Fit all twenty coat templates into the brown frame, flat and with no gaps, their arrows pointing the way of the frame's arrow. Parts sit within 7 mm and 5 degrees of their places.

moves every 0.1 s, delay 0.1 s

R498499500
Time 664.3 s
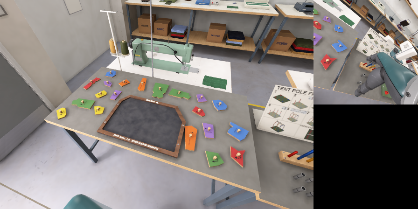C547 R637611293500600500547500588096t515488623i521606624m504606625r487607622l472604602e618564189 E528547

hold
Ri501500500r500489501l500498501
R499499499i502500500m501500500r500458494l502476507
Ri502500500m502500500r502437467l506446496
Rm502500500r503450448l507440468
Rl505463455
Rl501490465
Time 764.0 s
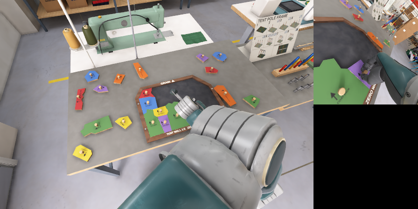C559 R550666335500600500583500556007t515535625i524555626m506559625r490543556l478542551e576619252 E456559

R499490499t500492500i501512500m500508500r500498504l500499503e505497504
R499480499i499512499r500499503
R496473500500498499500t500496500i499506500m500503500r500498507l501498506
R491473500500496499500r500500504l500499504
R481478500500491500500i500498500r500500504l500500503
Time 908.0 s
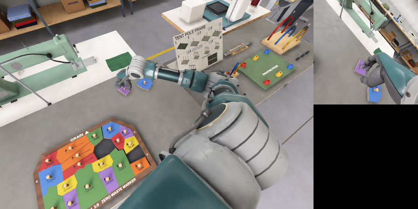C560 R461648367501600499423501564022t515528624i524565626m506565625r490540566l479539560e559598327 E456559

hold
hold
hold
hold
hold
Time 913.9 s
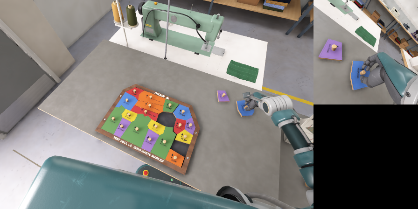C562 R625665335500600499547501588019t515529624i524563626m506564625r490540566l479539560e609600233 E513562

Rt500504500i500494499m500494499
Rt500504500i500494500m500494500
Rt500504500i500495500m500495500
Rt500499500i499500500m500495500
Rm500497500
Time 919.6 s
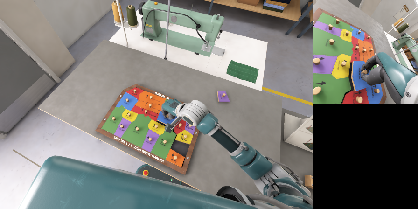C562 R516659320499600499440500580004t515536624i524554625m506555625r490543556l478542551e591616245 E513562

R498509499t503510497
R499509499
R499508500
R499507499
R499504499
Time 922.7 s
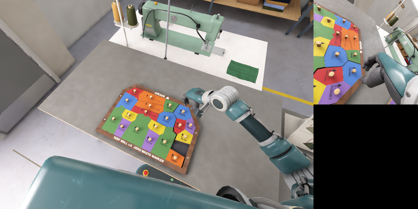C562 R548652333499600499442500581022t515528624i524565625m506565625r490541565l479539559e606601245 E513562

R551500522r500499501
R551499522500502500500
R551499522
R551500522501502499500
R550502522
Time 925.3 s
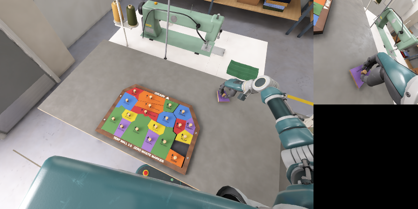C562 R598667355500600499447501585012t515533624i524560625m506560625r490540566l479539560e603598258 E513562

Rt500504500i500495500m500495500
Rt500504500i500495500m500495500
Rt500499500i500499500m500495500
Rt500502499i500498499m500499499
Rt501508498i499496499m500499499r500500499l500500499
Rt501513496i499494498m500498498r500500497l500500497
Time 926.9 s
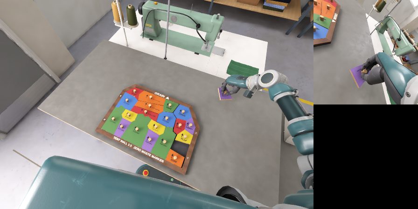C562 R592652349500600499438501579004t515537624i525557626m506554625r490541557l479541552e610593251 E513562

R462498460500483500500t501511496l500501499
R461500459499482500500i498492497r500501499
R460500460499482500500r500501499
R460500460499483501500
R461500460500483501500
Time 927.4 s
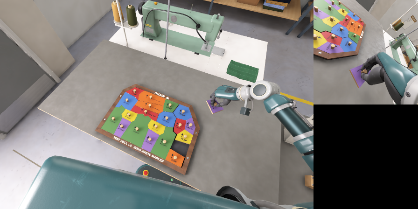C562 R572652328501600499417501556003t515537624i525557626m506554625r490542556l478542551e614592240 E513562

R461500460500483500500
R461500459500483500500
R461500459499483500500
R461499460499483501500
R461499461499482501500
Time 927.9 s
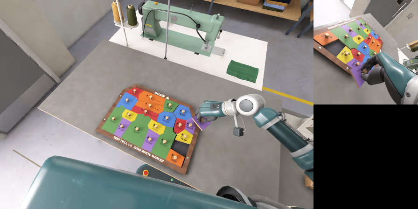C562 R552652308501600499404501529003t515537624i525556626m506554625r490542556l478542551e615591234 E513562

R462501460500482500500e499502498
R461504460500483500500
R464506463500485500500
R469509468499486500500
R477510476499489500500
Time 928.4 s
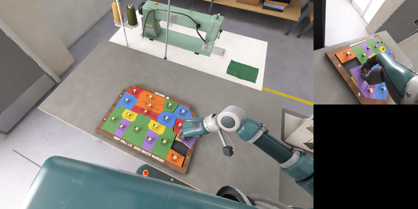C562 R534654289501600500400501499003t515537624i525556626m506554625r490542556l478542551e612595234 E513562

R484509484500493500500
R491505491
R496502496500499501500
hold
hold
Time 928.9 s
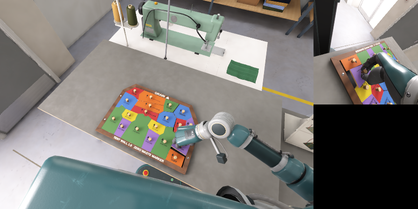C562 R530657284500600499400500493003t515537624i525556626m506554625r490542556l478542551e611598234 E513562

hold
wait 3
R499504499500498500500
R499508498500497500500
R499510498500497500500t502511497i497491497r500501500
R499510498500498500500
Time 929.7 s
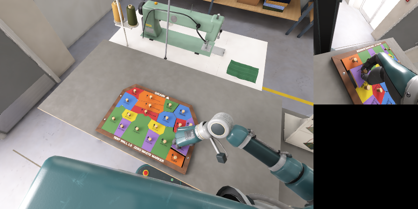C562 R530660284500600499401500490003t515537624i524557626m506554625r490542556l478542551e610599234 E513562

R499509499
R499508499
R499507500
R499506500
R499504500
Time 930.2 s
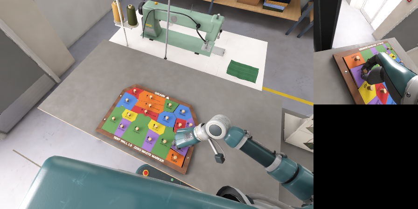C562 R530664284500600499401500489004t515537624i524557626m506554625r490543556l478542551e609600234 E513562

R499502499
R499502499
R499502499
hold
hold
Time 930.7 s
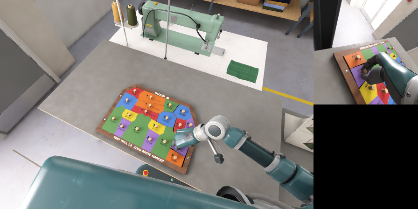C562 R530665284500600499401500489004t515536625i524557626m506554625r490543556l478542551e609600233 E513562

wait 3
R499501499500498500500
R499501499500496500500t501509497i499493497m500498499
Rt500503499i500498499m500499500
Rt500499500i500501500m500501500
R499502499t500498500i499501500m500502500
Rt500498500i499502500m500503500
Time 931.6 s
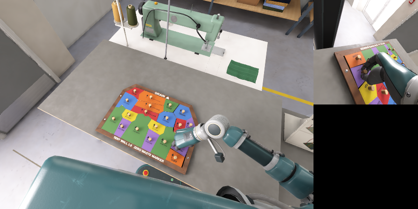C562 R530665284500600499401500485006t515535624i524558626m506555625r490543556l478542551e609601234 E513562

Rt500497500i500503500m500503500
R499500499t500494500i500507500m500507500r500499501l500499501
R499491499t500490500i500510500m500509500r500498504l500499504
R499479500t500494500i500504500m500503500r500499503l500499503
R501468504500502499500t500494500i500504500m500505500r500498504l501498503
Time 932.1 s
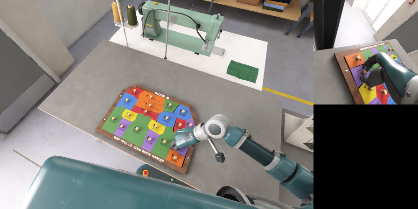C562 R530661284500600499401500485023t515527624i523566626m506564625r490541559l478540554e610599234 E513562

R504462510500504499500t500492500i500507500m500509500r500499505l501499504
R510458524t500487500i500513499m500515500l501499504
R515456536i500512499m500513500r500501503l500500503
R519455545i500507500r500500502l500500502
R519455545
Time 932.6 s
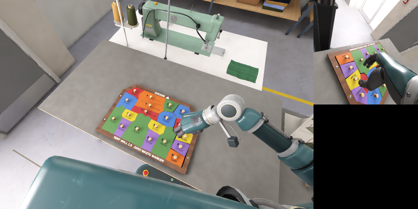C562 R538637300500600499401500489051t515514624i523580625m506580625r490540565l479539559e613593243 E513562

R515457534500500499500
R509463521
R503478509
R500492502
hold
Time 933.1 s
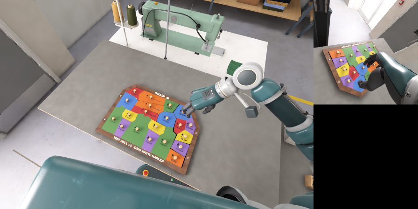C562 R542624308501600499401501489052t515514624i523580625m506580625r490540566l479539559e613589251 E513562

hold
hold
hold
hold
hold
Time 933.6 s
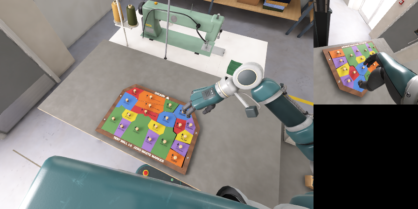C562 R542624308501600499401501489052t515514624i523580625m506580625r490540566l479539559e613589251 E513562

hold
hold
hold
hold
hold
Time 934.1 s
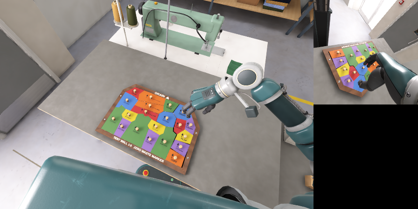C562 R542625308501600499401501489052t515514624i523580625m506580625r490540566l479539559e613589251 E513562

done
